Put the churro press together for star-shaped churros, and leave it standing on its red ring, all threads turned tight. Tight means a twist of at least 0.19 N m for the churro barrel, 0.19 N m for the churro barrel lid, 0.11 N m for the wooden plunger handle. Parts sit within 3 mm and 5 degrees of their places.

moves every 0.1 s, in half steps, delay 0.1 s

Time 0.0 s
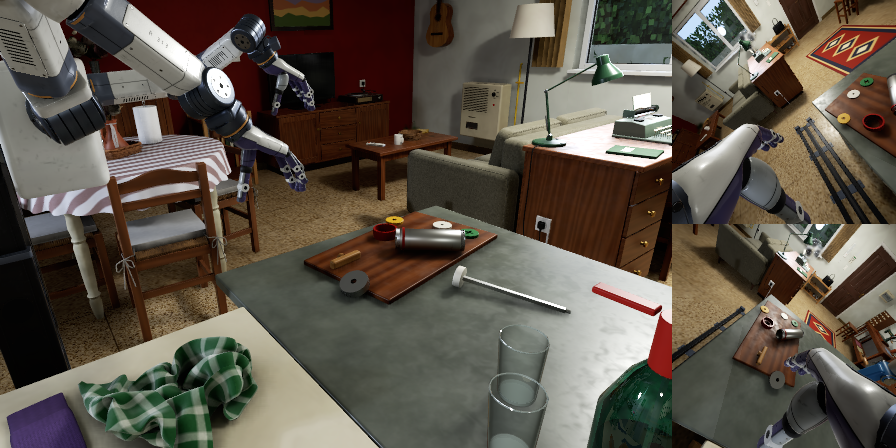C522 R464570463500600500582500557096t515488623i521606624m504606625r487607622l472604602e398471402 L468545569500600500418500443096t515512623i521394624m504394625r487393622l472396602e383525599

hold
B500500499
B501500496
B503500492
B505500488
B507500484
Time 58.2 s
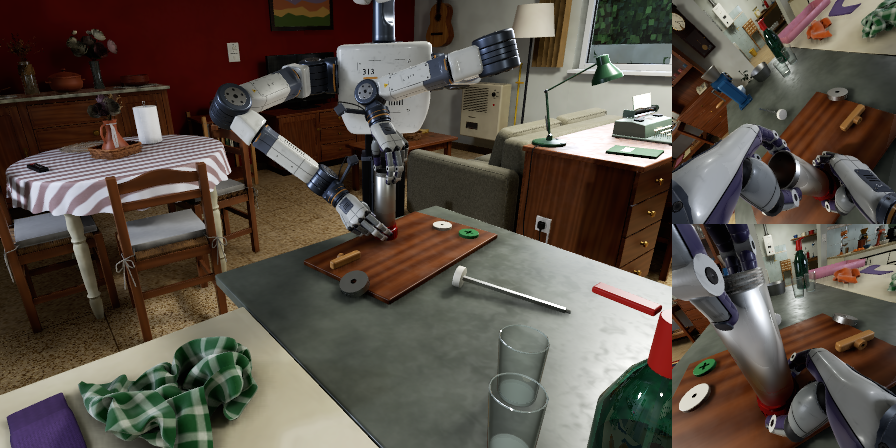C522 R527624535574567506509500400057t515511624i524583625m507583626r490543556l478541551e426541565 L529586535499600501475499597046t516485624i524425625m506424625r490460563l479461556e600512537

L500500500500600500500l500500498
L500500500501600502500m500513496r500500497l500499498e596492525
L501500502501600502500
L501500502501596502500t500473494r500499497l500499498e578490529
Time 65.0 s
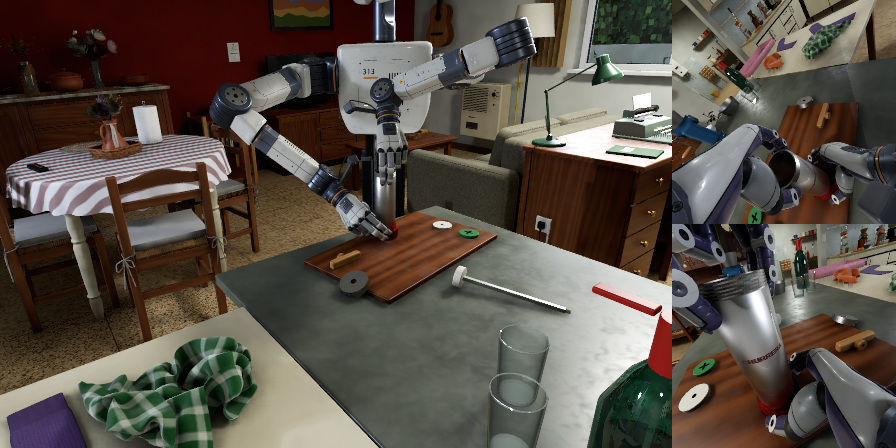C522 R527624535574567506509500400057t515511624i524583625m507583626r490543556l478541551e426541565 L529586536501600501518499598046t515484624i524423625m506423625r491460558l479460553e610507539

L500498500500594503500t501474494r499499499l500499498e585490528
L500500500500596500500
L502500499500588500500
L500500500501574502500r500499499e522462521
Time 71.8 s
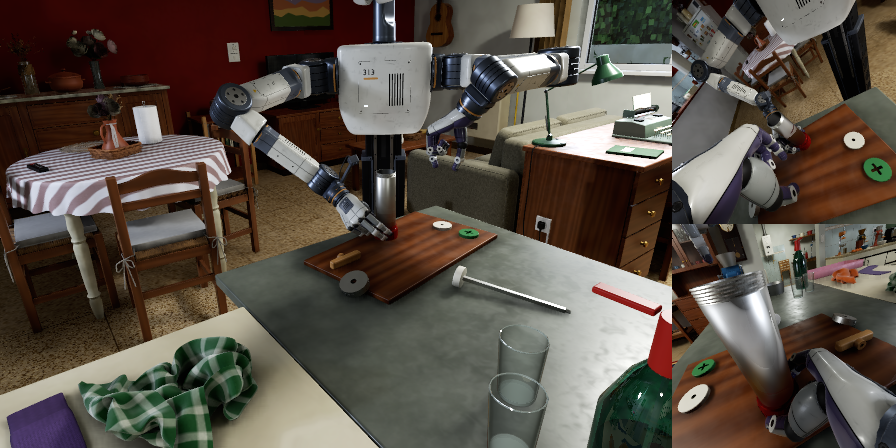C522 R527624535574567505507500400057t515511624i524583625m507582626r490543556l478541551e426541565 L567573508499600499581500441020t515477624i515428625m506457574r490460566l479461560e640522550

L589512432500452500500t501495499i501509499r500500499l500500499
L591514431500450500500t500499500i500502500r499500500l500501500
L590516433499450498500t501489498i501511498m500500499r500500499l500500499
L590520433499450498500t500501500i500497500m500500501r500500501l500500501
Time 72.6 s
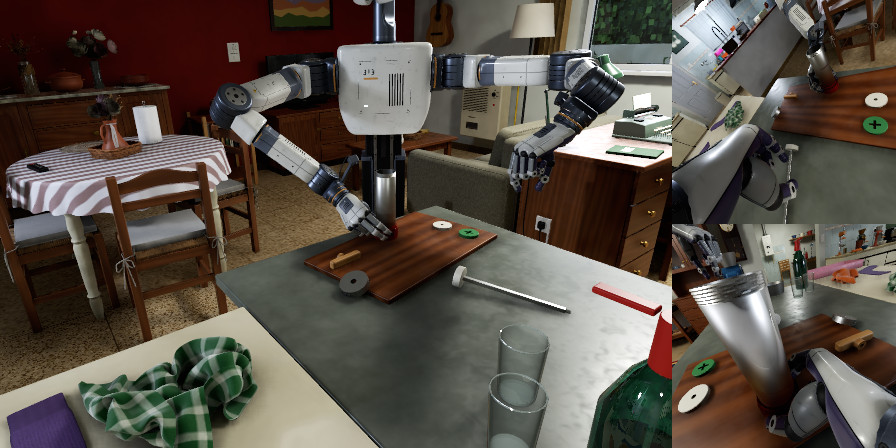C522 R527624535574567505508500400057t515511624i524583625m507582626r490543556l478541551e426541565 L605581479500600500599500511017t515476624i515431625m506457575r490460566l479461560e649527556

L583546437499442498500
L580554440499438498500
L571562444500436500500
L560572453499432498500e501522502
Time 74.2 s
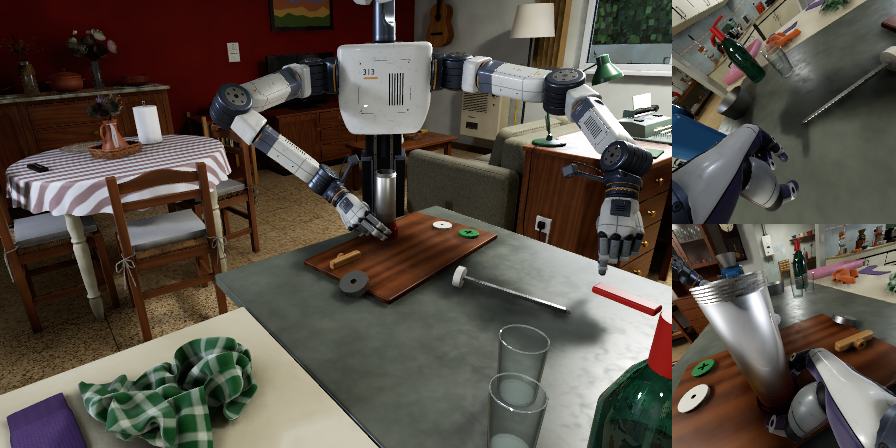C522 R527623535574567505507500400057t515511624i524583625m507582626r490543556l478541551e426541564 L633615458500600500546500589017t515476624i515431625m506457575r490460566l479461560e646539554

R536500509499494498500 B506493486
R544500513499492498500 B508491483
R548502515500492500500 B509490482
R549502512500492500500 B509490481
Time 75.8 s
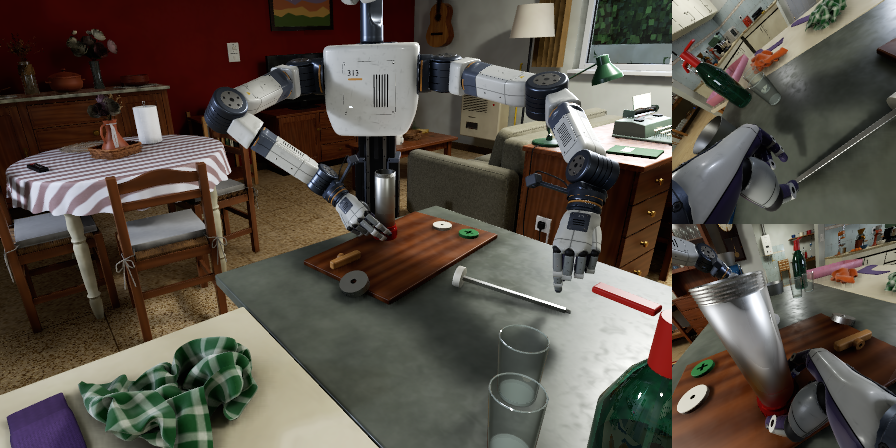C522 R527623535574567505507500400057t515511624i524583625m507582626r490543556l478541551e424543560 L605617443500600500554500584015t515474624i515433626m506457575r490460566l479461560e628541538

Rt504544487m499478494 L501550502t500497500i500504499m500500499r500500499l500500499
L502544499t501490498i502511497m500500498r500500498l500500498
L500534500t500498500i500504499m500499500r500500499l500500499
L500522500t500491497i501510497m500500498r500500498l501500499
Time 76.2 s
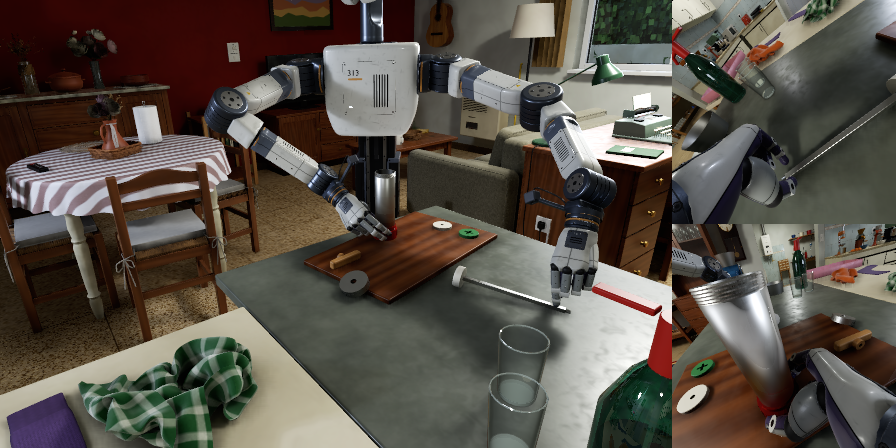C522 R527623535574567505507500400057t515511624i524583625m507582626r490543556l478541551e424543560 L605626443500600500555500584003t516467623i516441624m506457573r490460565l478461559e624548537

L500514500t499504501i498493502m500500501r500500501l501500501
L500506500i499493502
Lt500506502i499491502l500500501
Lt500503501i499496501
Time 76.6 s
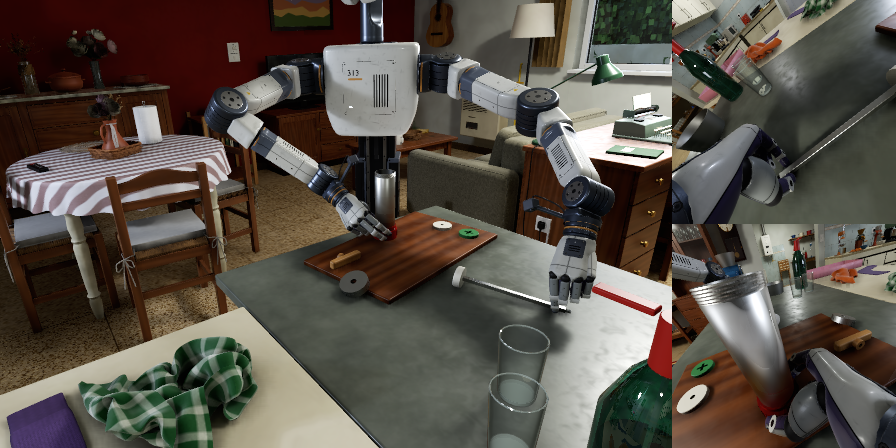C522 R527623535574567505507500400057t515511624i524583625m506582626r490543556l478541551e424543560 L605629444500600500555500584005t515468623i516439625m506457574r490460566l479461559e623549537

Li499497500
hold
L500502500501498502500
L500504500
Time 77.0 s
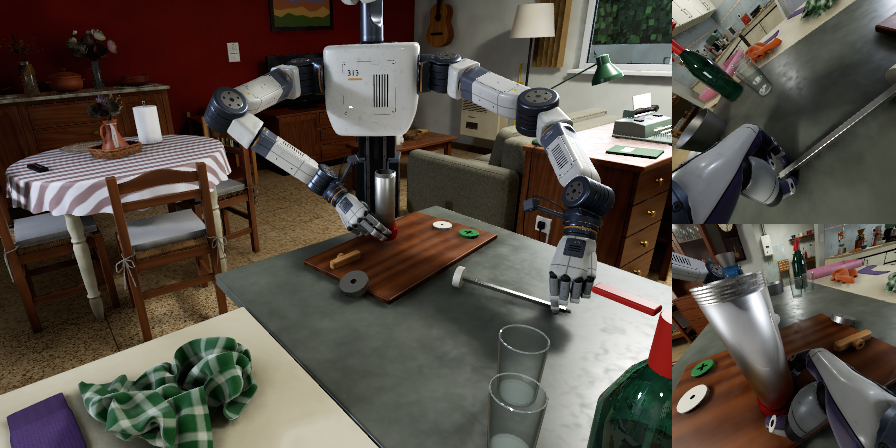C522 R527623535574567505507500400057t515511624i524583625m506582626r490543556l478541551e424543560 L605629444500600500554500584010t515471624i515436625m506457574r490460566l479461559e623549537

hold
L500500500i500500501
hold
hold
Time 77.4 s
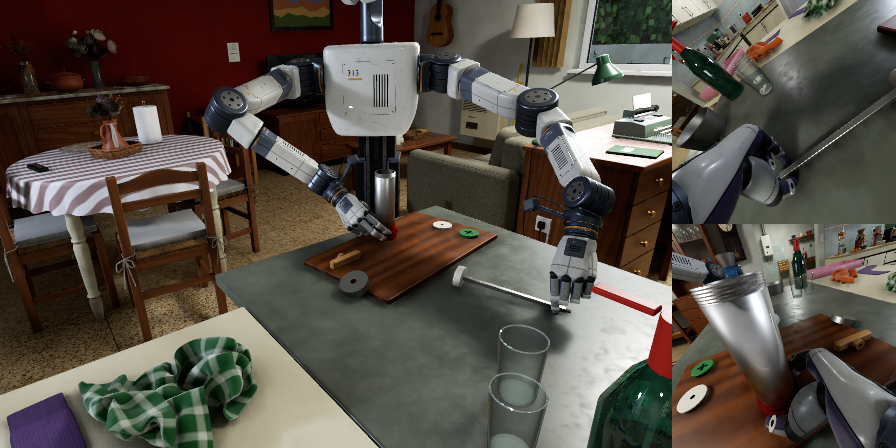C522 R527623535574567505507500400057t515511624i524583625m506582626r490543556l478541551e424543560 L605629444500600500554500584010t515471624i515435626m506457574r490460566l479461559e623549537

hold
hold
Li500500499
Lt500495500i501507500
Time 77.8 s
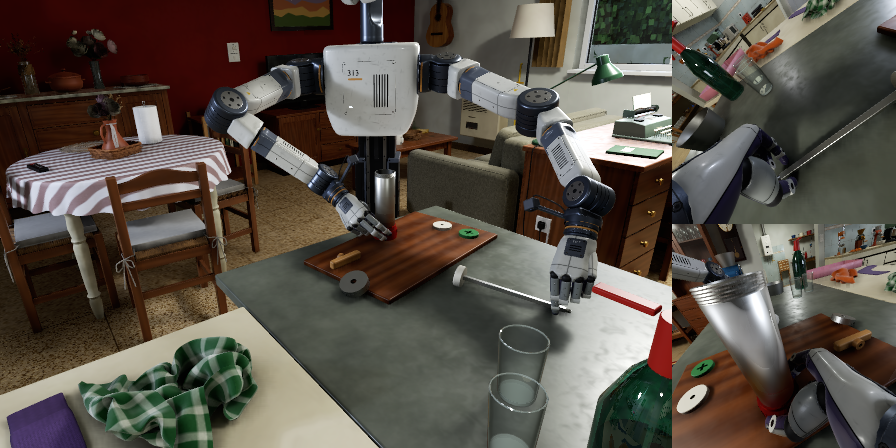C522 R527623535574567505507500400057t515511624i524583625m506582626r490543556l478541551e424543560 L605628444500600500554500584010t515471624i515436626m506457574r490460566l479461559e623549537

L500502500
L500502500499502498500t500495500
Lt500495500i501508499
L501504502500500500500t500495500i501508499
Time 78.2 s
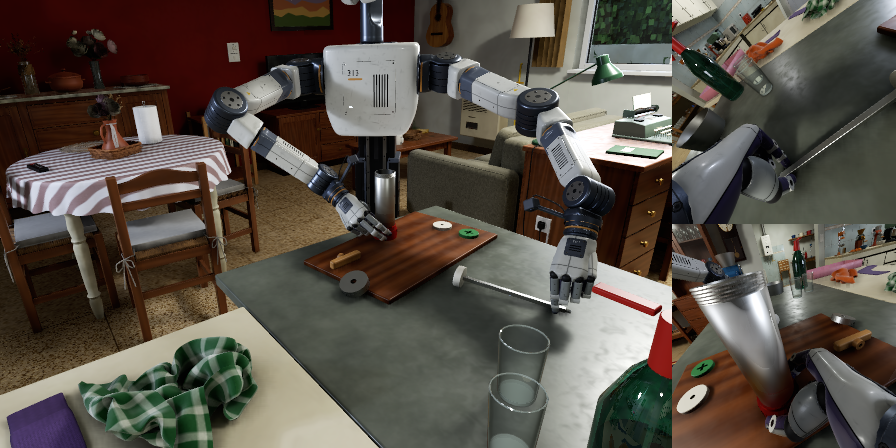C522 R527623535574567505507500400057t515511624i524583625m506582626r490543556l478541551e424543560 L605628443500600500554500584002t515466625i516441626m506457574r490460566l479461559e623549537

Lt500495500
Lt500496498i500505498
Lt501491497i502510496m500500498r500500498l500500498
Lt502486495i503515494m500500497r500500497
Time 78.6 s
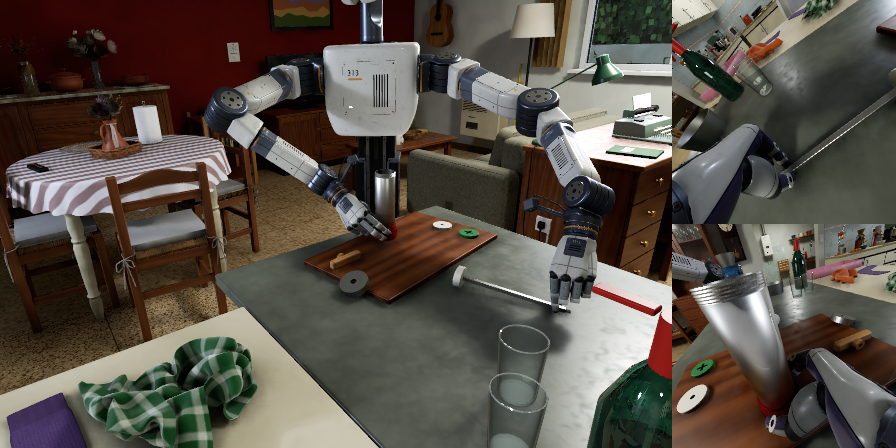C522 R527623535574567505507500400057t515511624i524583625m506582626r490543556l478541551e424543560 L605628444500600500554500584000t515464625i516444626m506457574r490460566l479461559e623549538

L500502500t502486495i503516494m500500497l501500497
Lt501485495m500500497r500500497
Lm500500497r500500497l501499498
Lm500500497l501500498
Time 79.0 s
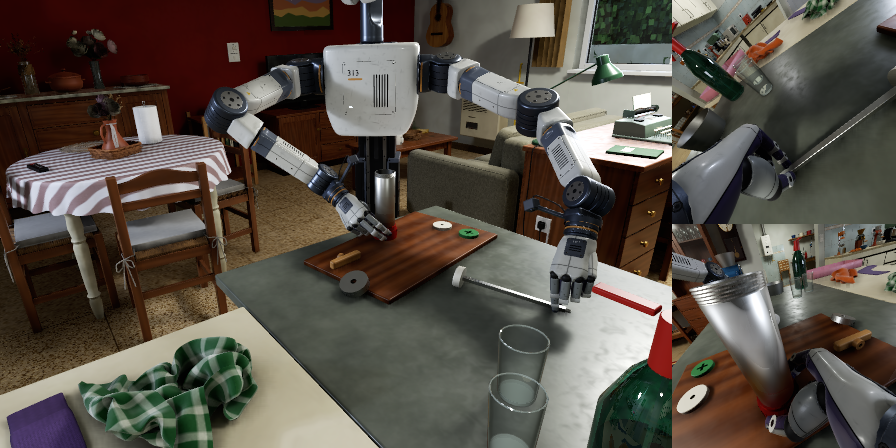C522 R527623535574567505507500400057t515511624i524583625m506582626r490543556l478541551e424543560 L605628444500600500554500584000t516463624i517445626m506457571r490460563l479461557e623549538

Lm500500497r500500497l500500498
L500498500
L498482501m500500497r500499497l500500498
L498460501
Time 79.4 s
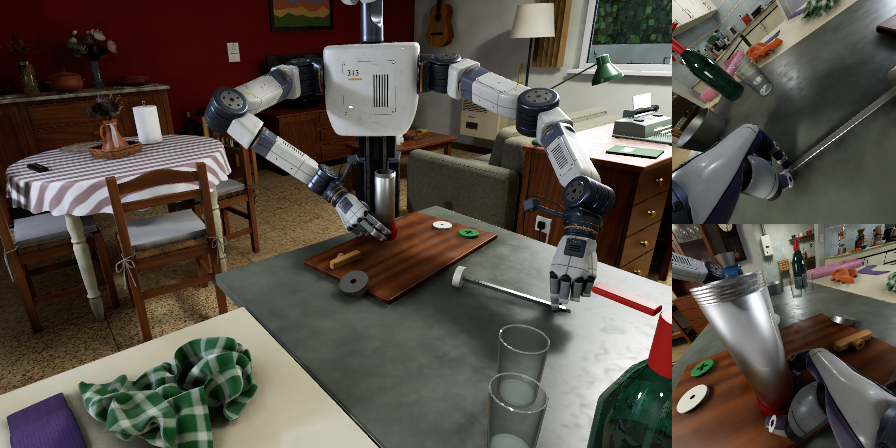C522 R527623535574567505507500400057t515511624i524583625m506582626r490543556l478541551e424543560 L605628444500600500554500584000t515463624i517445626m506456567r490460560l479460554e623549538

L498434504m500500497r500499498l500499498
L495416507
L488410510
L477412513m500499499r499499499l500499499e529438513
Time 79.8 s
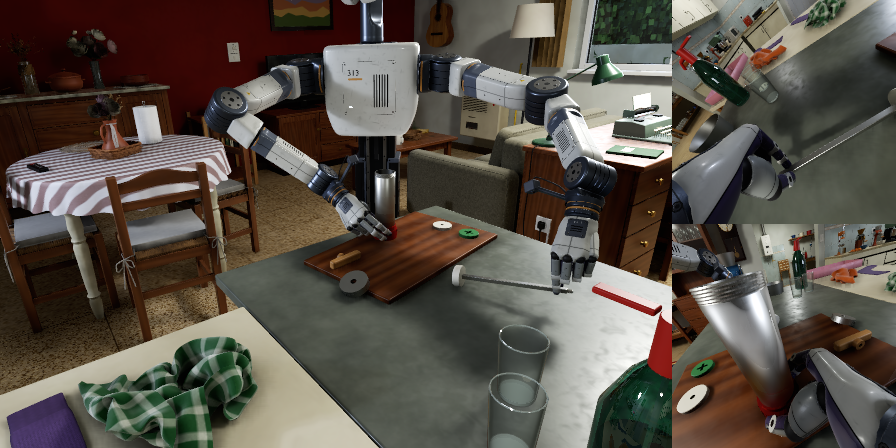C522 R527623535574567505507500400057t515511624i524583625m506582626r490543556l478541551e424543560 L604614445500600499554500584000t515463624i517445626m506456564r491459557l479460552e632538541

L470416517e524438514
L462418523
L456424528t502486495m500499499r500498499
L451432532
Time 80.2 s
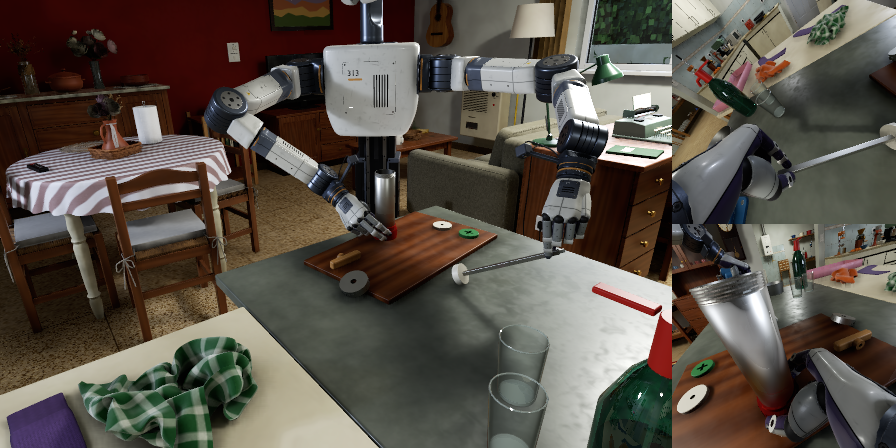C522 R527623535574567505507500400057t515511624i524583625m506582626r490543556l478541551e424543560 L598598448500600499554500584000t515463624i517445626m506455563r490458556l478459551e636528543

L446440535
L444450536
L447462533e504468507
L451472532e498474501
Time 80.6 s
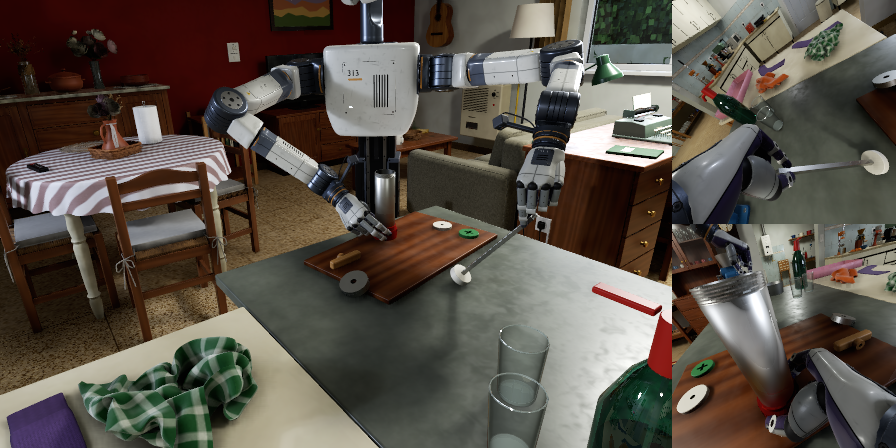C522 R527623535574567505507500400057t515511624i524583625m506582626r490543556l478541551e424543560 L586584456500600499554501584000t515463624i517445626m506455562r490457556l478459551e639519547

L452478529e498480501
L452482529e496480501
L452486529
L453490531
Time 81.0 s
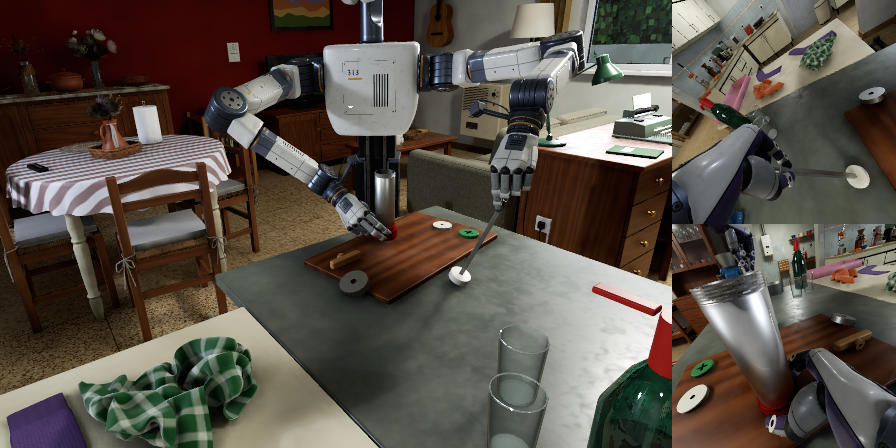C522 R527624535574567505507500400057t515511624i524583625m506582626r490543556l478541551e424543560 L577580462500600500554500584000t515463624i517445626m506455562r490457556l478459551e638515547

L458496527
L465498524
L468500521
L470502520
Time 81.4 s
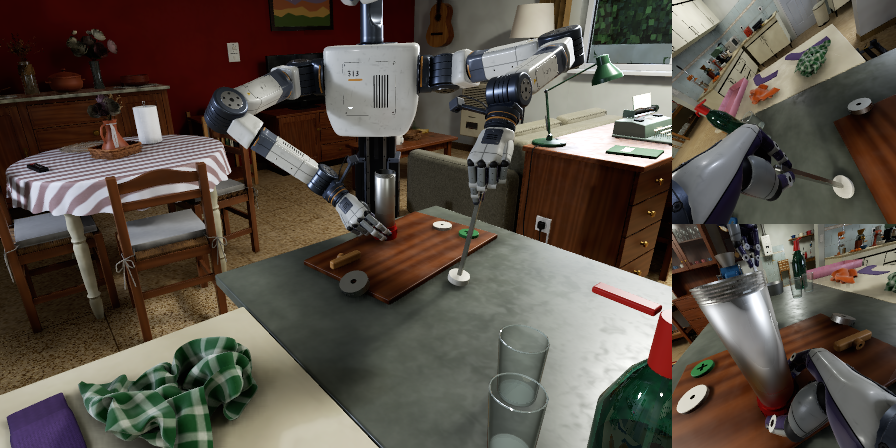C522 R527623535574567505507500400057t515511624i524583625m506582626r490543556l478541551e424543560 L568579467500600500554500584000t515463624i517446626m506455562r490457556l478459551e637513546

L468504518t504486495
L473498517
L482478512e494482499
L491458505
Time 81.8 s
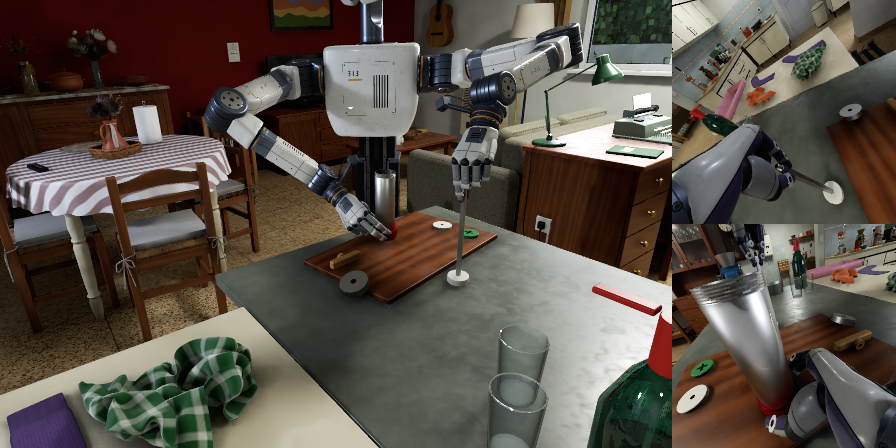C522 R527624535574567505507500400057t515511624i524583625m506582626r490543556l478541551e424543560 L561578472500600500554500584000t516464624i517445626m506455562r490457556l478459551e635511545

L496450501
L498462501
L500478500
hold
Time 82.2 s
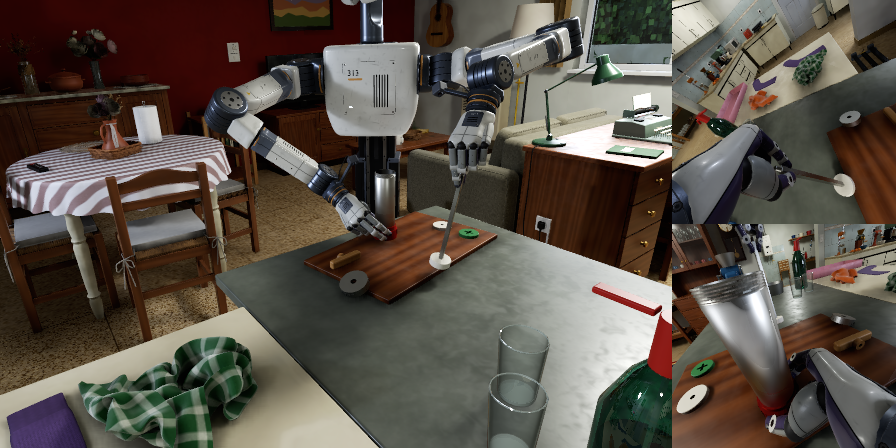C522 R527623535574567505507500400057t515511624i524583625m506582626r490543556l478541551e424543560 L560570472500600500554500584000t516464624i517445626m506455562r490457556l478459551e636508546

L500498500
hold
hold
hold
